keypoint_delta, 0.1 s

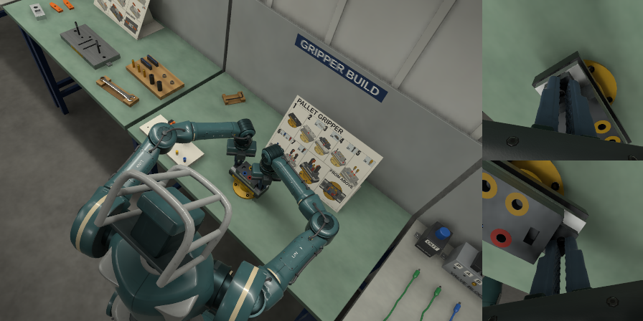R 216 1147 686, 0 100 0, 100 0 0, 8. L 122 1149 791, -1 100 0, 100 1 -1, 9. Base. Camera 1253, 9 82 57, 99 -11 0

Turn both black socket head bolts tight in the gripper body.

R499500500489500498509500501 L500500500515500502485500498 B500500500
